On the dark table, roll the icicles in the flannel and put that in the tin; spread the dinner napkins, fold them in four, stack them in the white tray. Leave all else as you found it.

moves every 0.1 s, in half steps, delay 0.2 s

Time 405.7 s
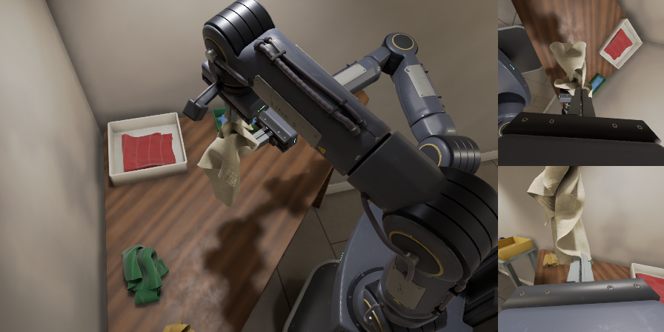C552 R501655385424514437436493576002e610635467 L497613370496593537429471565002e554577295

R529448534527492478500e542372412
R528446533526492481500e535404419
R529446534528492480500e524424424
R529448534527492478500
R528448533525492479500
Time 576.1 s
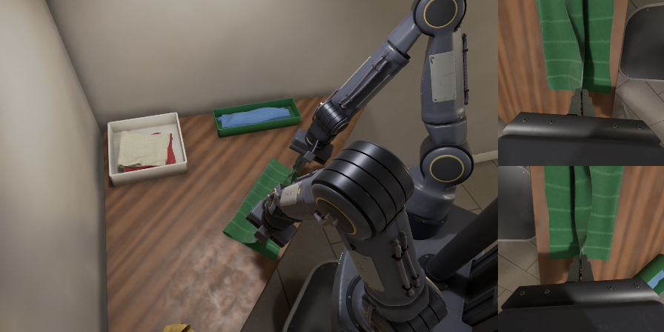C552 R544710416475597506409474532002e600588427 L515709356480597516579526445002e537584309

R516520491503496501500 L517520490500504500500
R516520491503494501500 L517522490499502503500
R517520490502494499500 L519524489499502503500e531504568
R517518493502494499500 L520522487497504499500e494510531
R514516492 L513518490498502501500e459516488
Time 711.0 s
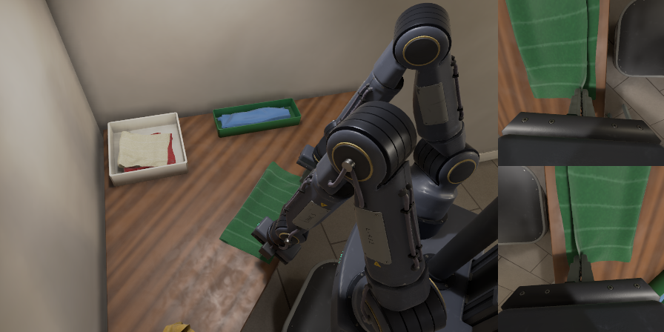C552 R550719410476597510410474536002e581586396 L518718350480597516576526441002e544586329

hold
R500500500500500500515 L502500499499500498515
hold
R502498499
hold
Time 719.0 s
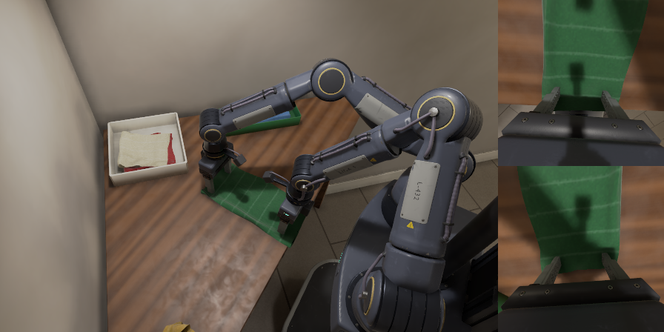C552 R487720407506600496449500414079e553627419 L538720376496600503551500586080e590603361

hold
hold
hold
Le511512508
R503504498500500500500 Le526522513
Le532528517
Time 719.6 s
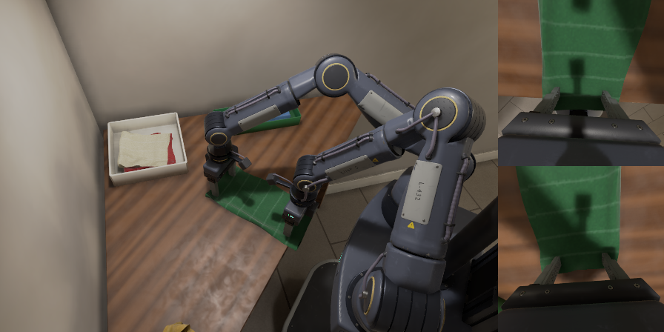C552 R489720406506600496449500414079e553625419 L540720375499600501551500586080e591603361

R503496498500500500496 L502492499500500500496
R503480498 L501478497
R505468497500502500500 L501468497501502502500
R508464498499506503497 L498466497500506504500
R513470499499512507500 L493472495499514507496
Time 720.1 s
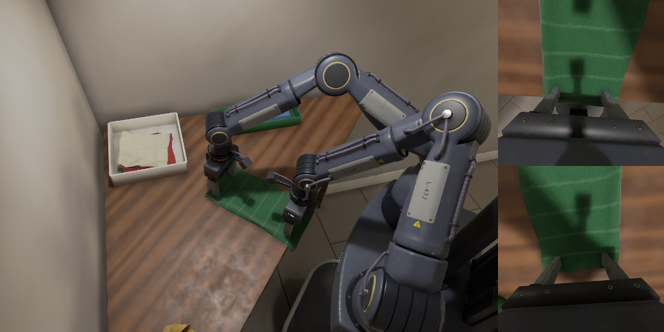C552 R489718406506600496449500414075e555622419 L540717375499600501552500586078e597604361

R521478500500520509500 L489480492500524509500
R525486500500524512500 L486488492502528512500
R526486502501526513500 L486488492501530513500
R529486502500526512500 L487488489499530514500
R527486499500526512500 L485488490501530513500
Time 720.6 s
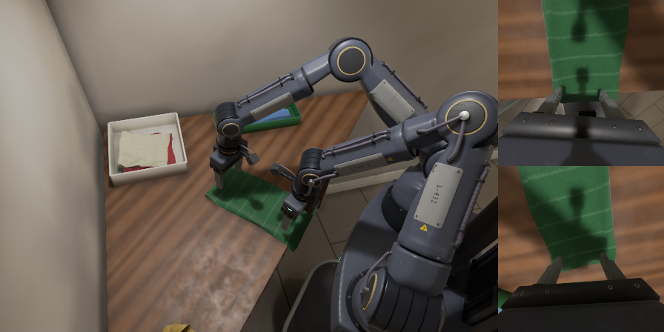C552 R493712406498600496437495422072e561614421 L538712374491600503565503576072e598601357

R526488502501526513500 L485490490501530513500
R528486501501524513500 L483490491502532515500
R528486501500524512500 L485488490502530515500e488480479
R527486499500526512500 L485488490501530513500e484478479
R526488502501526513500 L485488490501530513500e476476477
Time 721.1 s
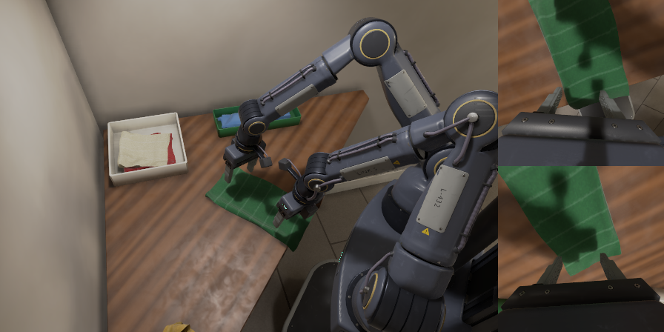C552 R501708407484599498420486442072e572601420 L533709371479597508585514551072e597594350

R526486502501526513500 L483488491501530513500e469472474
R528486501500526512500 L486490492501530513500e463472470
R528486501501526513500 L487490493502530512500e455472468
R527488499501524513500 L487492493502530512500
R525490495500524512500 L487494493501530513500
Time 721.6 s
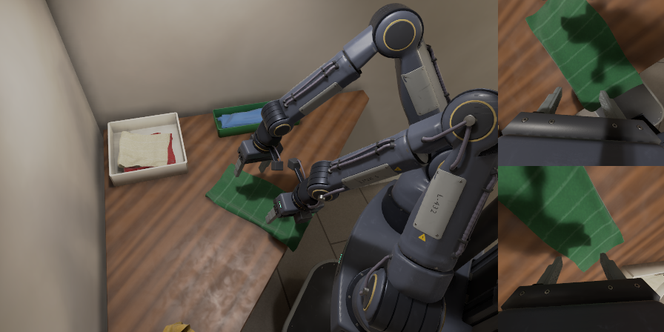C552 R508705407473596503411476462072e578593415 L529706369471594515593524528072e590588344

R527494494499524514500 L486494496500528516500
R527496492498522517500 L489496497499528519500
R530498488496520518500 L493496499499526519500
R531502483496520518500 L491498500497524520500
R532504480496520518500 L492500502497524523500
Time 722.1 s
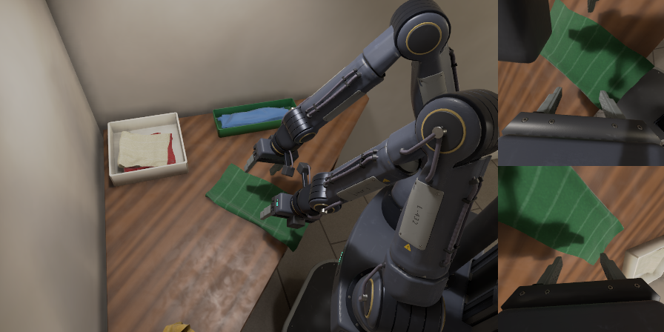C552 R515703406461592509409463483072e583586403 L525705368463590525593538501072e574581334

R530504479496520521500 L492500502498526522500
R530504479496520521500e496516386 L493500504498526522500
R530504479496520521500 L494502506498524522500
R529504482496518521500 L497502506498524522500
R529504482496518521500 L494502506497524523500e479516523
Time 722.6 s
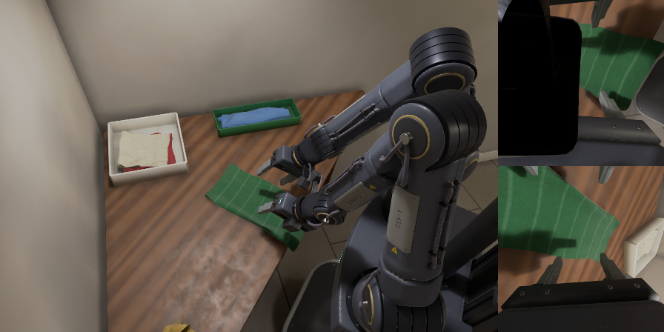C552 R523704401447583514416446502072e584585373 L523705369453582533581555479072e565582334

R530504479497518520500 L494504506497524523500e470518521
R530504479497518520500 L494504506498524522500e470520524
R525504484496516518500 L496502505499520519500e480518522
R519504489498512513500 L499500503499516514500
R512502493499506507500 L499500503
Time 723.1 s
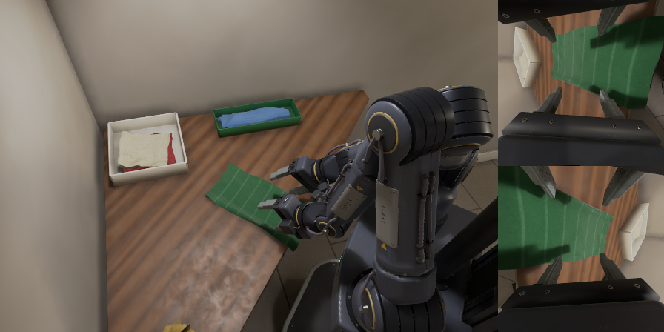C552 R531705396434572522430431518072e585594348 L521706371445572543560569461072e559586340

R507500496499502503500 L500500500501502502500
hold
L502498499
hold
B496500500
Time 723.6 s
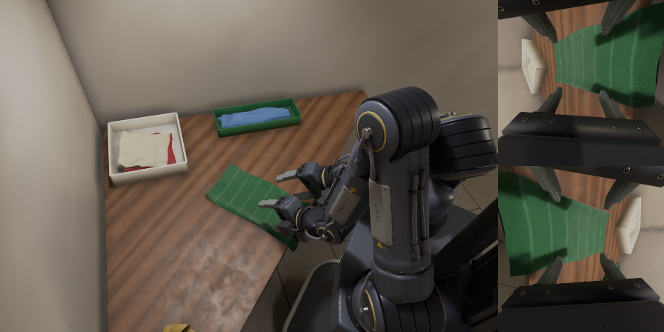C552 R533706394431568525436427523072e586599341 L520706372444568547553573457072e557588342

B484500500
B468500500
B456500500
R503496498 B450500500
B451500500
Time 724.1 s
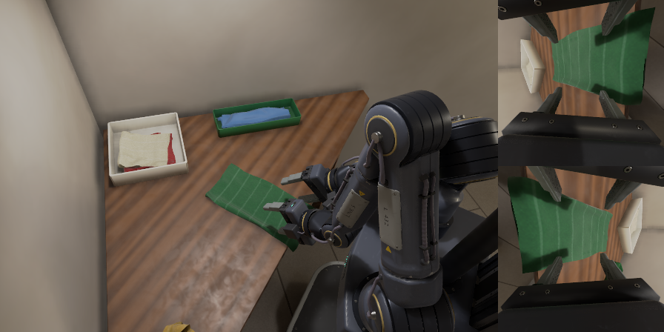C552 R539706391431568525436427523072e592599338 L526706368444568547553573457072e564588338

B458500500
B471500500
B486500500
hold
hold
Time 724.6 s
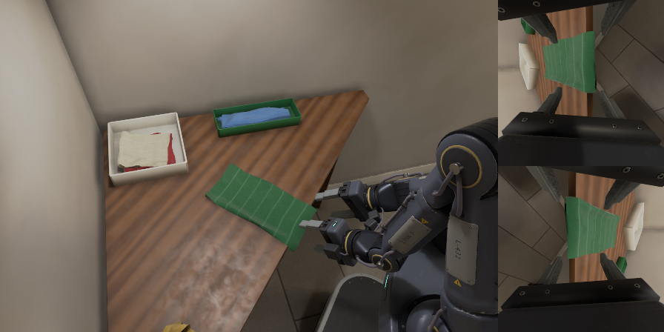C552 R561705379431568525436427523072e613599326 L548705356444568547552573457072e585588327

hold
hold
hold
Le481500490
Le459500479
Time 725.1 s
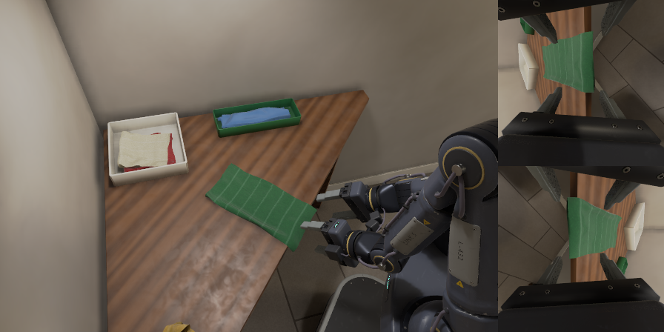C552 R561706379431568525436427523072e613599326 L548706356444568547553573457072e585588327

Le450502475
Le449504474
Le449508474
R500502500 L500502500e450512480
R497514502 L497514504e461522504
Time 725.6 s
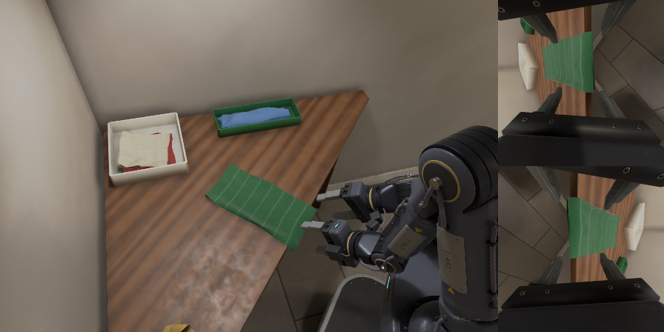C552 R561706379431568525436427523072e613599326 L548706356444568547553573457072e575588322

R493528504 L495528507e472532527
R490540506 L491540509
R488544507 L489544509
R484544509 L485544510
R483540510 L483540511e460546522
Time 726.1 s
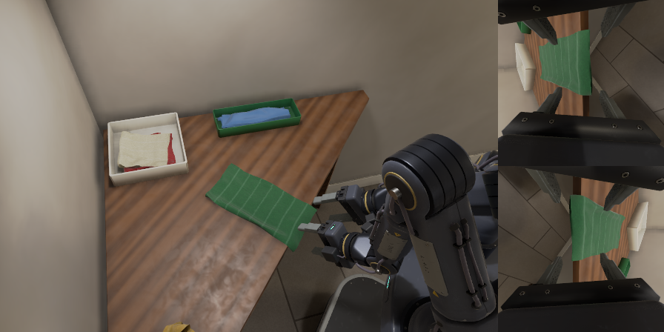C552 R558713380431568525436427523072e603608325 L546713358444568547553573457072e563598327

R479536512 L478536514e448546506
R477530513 L477530513e450540493
R480520513 L482520512e464526488
R483510511 L483508511e477514488
R485502510 L485502510e488504491
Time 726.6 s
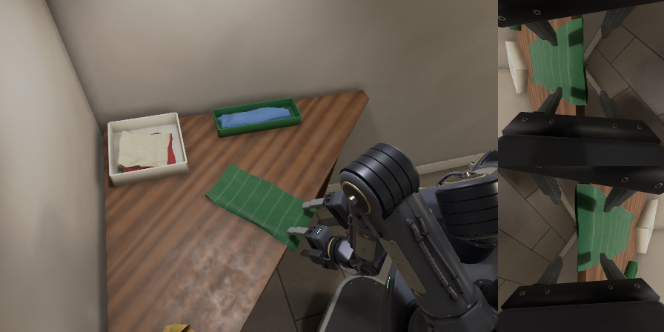C552 R553723383431568525436427523072e594617326 L540723361444568547553573457072e553607329

R485500510 L484500509e493502492
R484498509 L484498509e496498493
R486494508 L486496508e499496494
R492488507 L491488505e504490491
R497486504 L497484502e506486490
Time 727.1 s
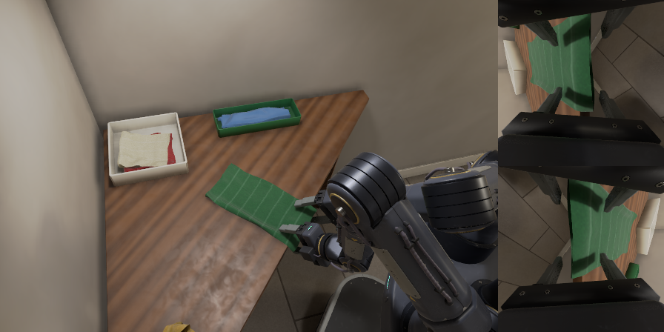C552 R548724386431568525436427523072e591618329 L536724364444568547553573457072e549609327

R500490500 Le503492494
hold
R502498499 L503498501
hold
hold
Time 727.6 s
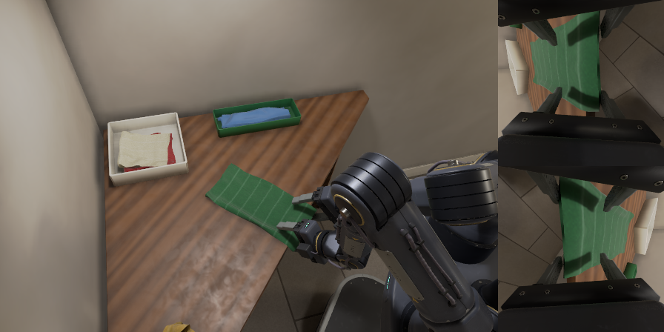C552 R546722387431568525436427523072e591616331 L534722365444568547553573457072e550607325

R504494500 L502494499
R504488500 L503488498
R503484498 L505484497
R505484497 L505484497
R505484497 L503484498
R503484498 L502484499
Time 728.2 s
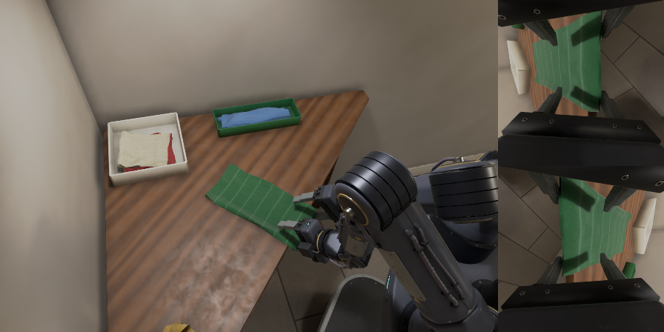C552 R547720386431568525436427523072e594613331 L535720365444568547553573457072e552604324

R502486499 L503486501
R503486501 L503486501
hold
R502496499 L502496499
hold
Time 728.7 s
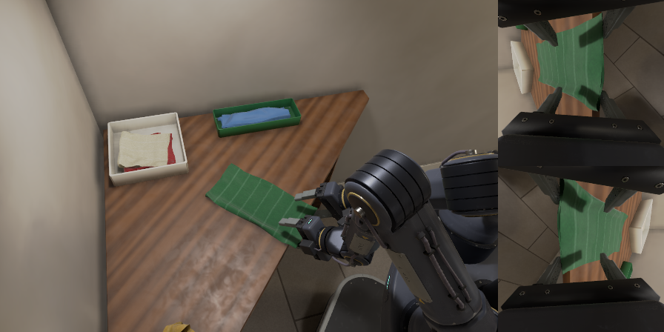C552 R548716386431568525436427523072e596609332 L535716364444568547553573457072e554600322

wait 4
R501498502
hold
hold
hold
R502500499500500500496 L503498501498500501496
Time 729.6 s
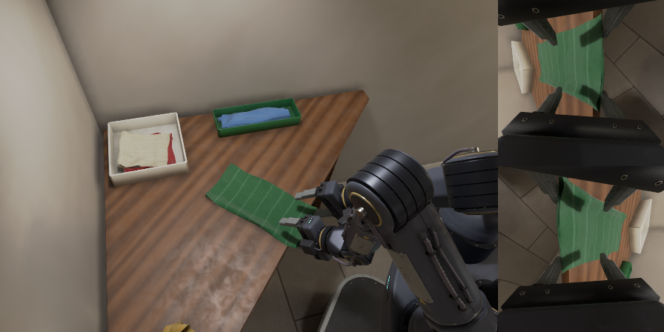C552 R547716386431568525436427523072e596609332 L535716364444568547553573457072e554600321

L502500499
hold
hold
R502498499500500500496 L503498501500500500496
hold
R503498501501500502496 L502498499501500502496
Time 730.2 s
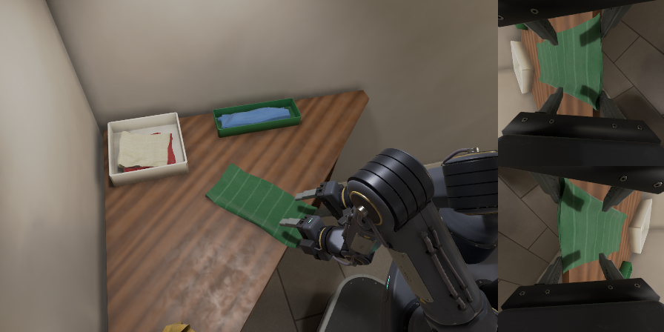C552 R547716386431568525436427523068e596609332 L535716364444568546553573456068e554600322

hold
R502500499500500500496 L502500499500500500496
hold
R500498500500500500496 L501498502500500500496
R501498502
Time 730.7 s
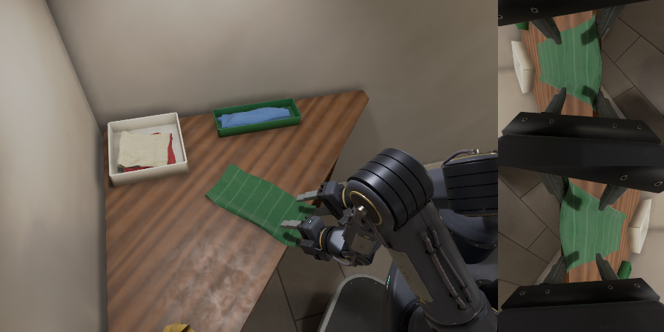C552 R548716386431568525436427523057e596609331 L535716364444568547552573456056e554601322

R503500501500500500496 L502498499500500500496
L502500499
R502498499498500501496 L502500499500500500496
hold
R502498499500500500496 L503498501500500500496
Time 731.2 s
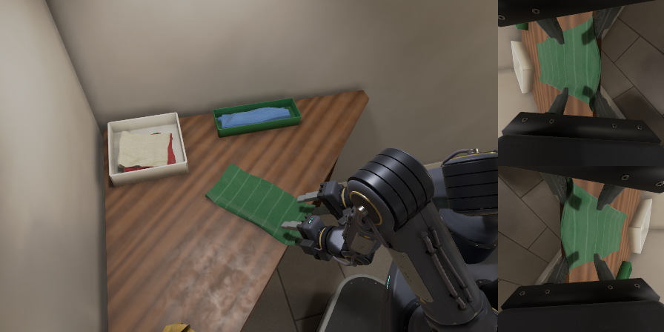C552 R548716386431568525436427523045e596609332 L535716364444568547552573456044e554601322

hold
R502500499500500500496 L502498499500500500496
hold
R501498502500500500496 L500498500500500500496
hold
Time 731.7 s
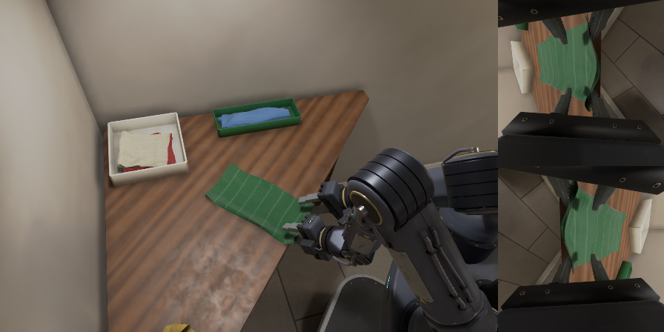C552 R548716386431568525436427523037e596609332 L535716364444568547553573456036e554600322

R502498499501500502496 L503498501501500502496
hold
R502500499500500500496 L502500499500500500496
hold
R503498501500500500496 L502500499500500500496
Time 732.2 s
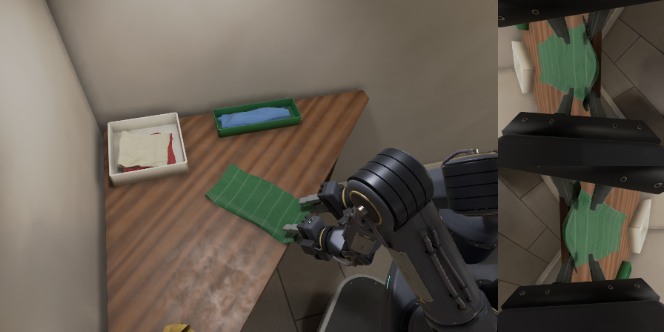C552 R547716386431568525436426523029e596609332 L535716364443568547552573457028e554601322

R503498501
R502498499500500500496 L503498501500500500496
hold
R500500500500500500496 L500498500500500500496
hold
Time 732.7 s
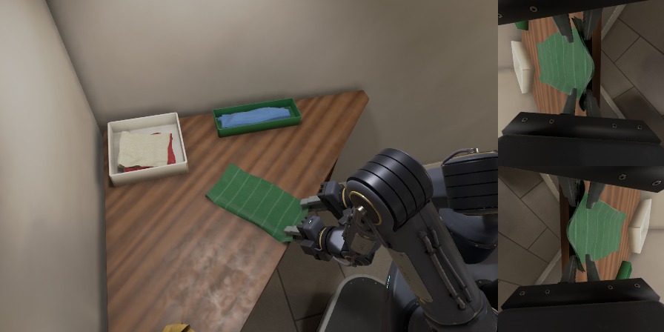C552 R548716386431568525436427523017e596609332 L535716364444568547552573456016e554601322

R502498499500500500497 L502498499500500500497
hold
R503498501500500500497 L503498501500500500497
hold
R502500499500500500497 L500500500500500500497
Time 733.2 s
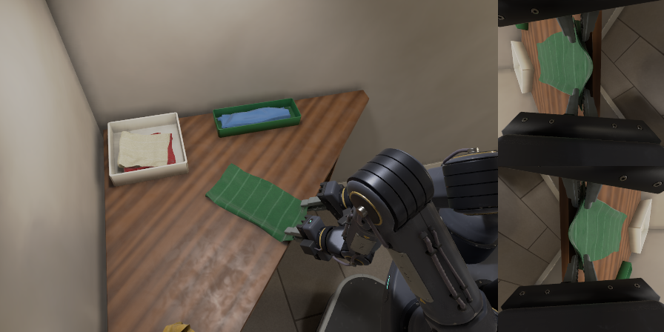C552 R547716386431568525436427523010e596609332 L535716364444568547553573456008e554600322

R502498499
L502498499
L503498501500500500505
hold
R502500499500500500505 L502500499
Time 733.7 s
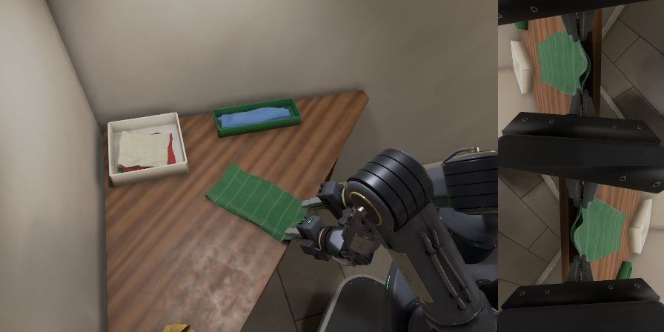C552 R548716386431568525436427523002e596609332 L535716364444568547553573456002e554600322

hold
R502500499
L502500499
R503500501 L502502499
R504500500
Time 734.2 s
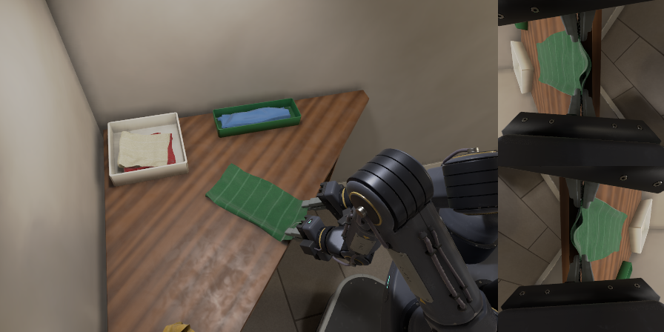C552 R548716386431568525436427523002e596609332 L535716364444568547553573456002e554601322

R503500498 L502500499
L502500499
R502500499
L502500499
R503500501 L502500499
L502500499
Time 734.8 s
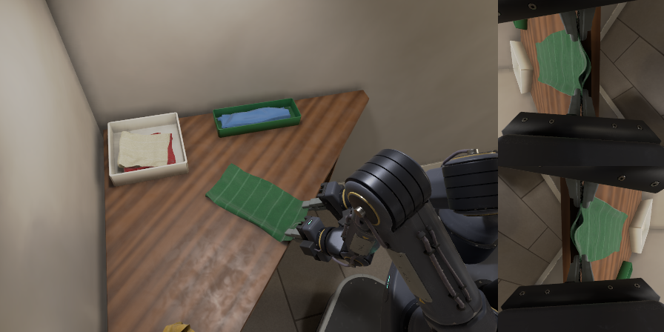C552 R548716386431568525436427523002e596609332 L535717364444568547553573456002e554601322

R502500499 L502500499
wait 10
R500488500497502502500 L501488502504502495500
R497476502491506500500 L499474503509502491500
R496464505488508500500 L495462503515502485500
R490452508486510499500 L491450505518504479500
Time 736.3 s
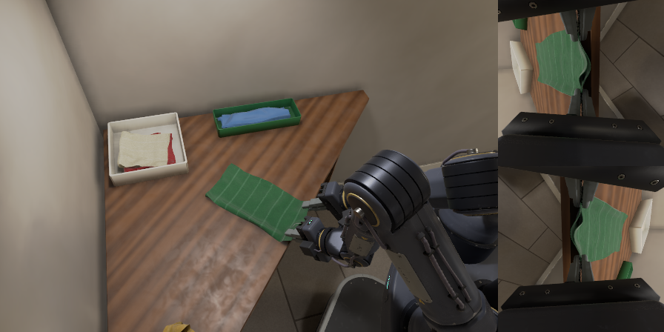C552 R548715386431568524436427525002e597606334 L535715364446569549554573457002e553599318

R484444509488508495500 L486442508514504481500
R479440512493504492500 L481438511507504484500
R475436516495502491500 L476436515503504485500
R471436518496500489500 L475436516501504486500
R471436518496500489500 L473436517501504486500
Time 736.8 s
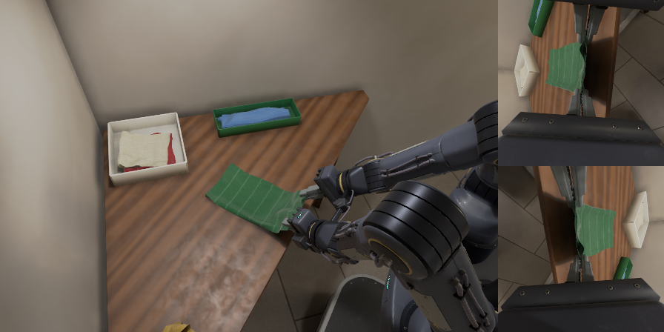C552 R543701388436574522435433536002e610588351 L531701366459571558565567463002e557588296

R471436518497500490500 L473434517502502487500
R471438518497500490500 L474434519500502488500
R469436522499500489500 L474436519500502488500
R467438523500494491500 L475438521500496491500
R465440524500490496500 L475442521499490494500
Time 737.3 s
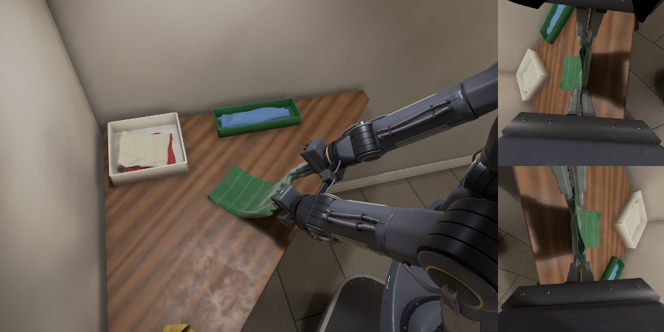C552 R535685393443580519429440538002e620580370 L523685371469574559571560462002e566583290

R465440528501486497500 L476442523497484499500
R463440528502484499500 L476442523497478502500e564486554
R463442528503484501500 L477442524497478502500
R463444528503482501500 L477442524497478502500
R461444529502482499500 L476444523497478502500
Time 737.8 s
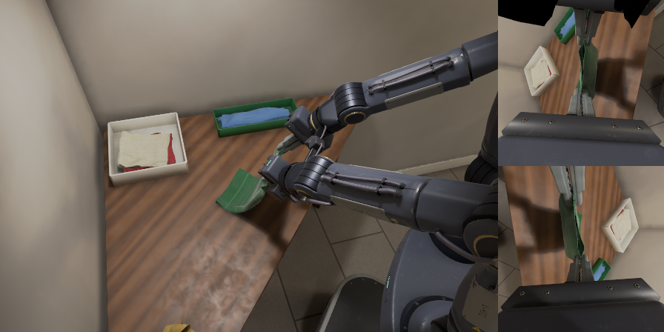C552 R525668400445583514423444530002e624580387 L516669377466577554577556470002e579578297

R461444529502484499500 L477444524497478502500
R461442529503482501500 L480442525497478502500
R464442527503482501500 L486444524495478503500
R471448525503480505500 L492450523496476505500
R474450524505476509500 L495452524498470508500
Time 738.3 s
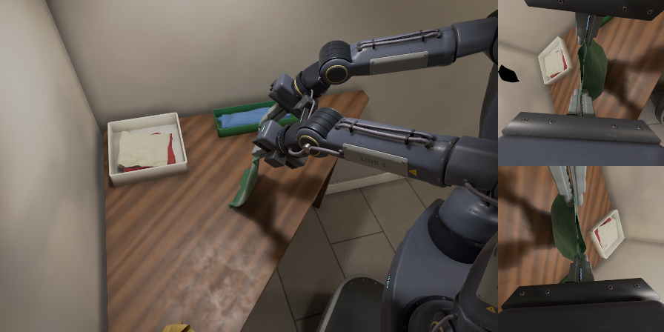C552 R514653409444583506419444516002e622583396 L509653384455578543582556484002e591579310

R478454522507474512500 L501452522500468512500e558530568
R479454521507474512500 L505452522498468513500e556534567
R479454521507474512500 L508452523498466513500e545538564
R480458518504476511500 L506458519499468510500e532540558
R486466512503480510500 L506468515499476507500
